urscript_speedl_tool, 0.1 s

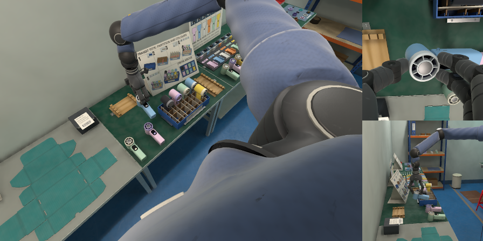R -228 730 643, 1 100 -3, 65 -3 -76, 42, tips 0 -32 176, 15 32 178, -15 32 178. Base. Camera 1719, 0 83 55, 100 0 0

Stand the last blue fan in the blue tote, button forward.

speedl(in_tool([0.123, 0.132, -0.098, 0.59, -0.06, -0.01]), a=5)
rq_move(210)
set_thumb([0.000, 0.000, 0.000])
set_index([0.000, 0.000, 0.000])
set_middle([0.000, 0.000, 0.000])
set_base([0.000, 0.000, 0.00])
